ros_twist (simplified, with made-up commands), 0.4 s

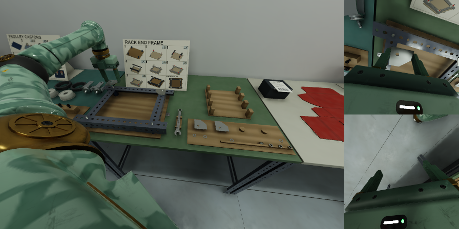R 341 -457 208, 0 -1 -100, 0 100 -1, 110. L 385 683 128, 0 0 -100, 64 -77 0, 57. Base. Head 42 46. Camera 180 55 447, 51 47 -72, 67 -74 0

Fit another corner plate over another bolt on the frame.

right_twist: {linear: {x: 0.000, y: 0.000, z: 0.000}, angular: {x: 0.00, y: 0.00, z: 0.00}}
right_gripper: {position: 0.110}
left_twist: {linear: {x: -0.009, y: 0.052, z: -0.034}, angular: {x: 0.00, y: 0.00, z: -0.12}}
left_gripper: {position: 0.052}
cmd_vel: {linear: {x: 0.000, y: 0.000}, angular: {z: 0.000}}
head: {pan: 0.00, tilt: 0.00}
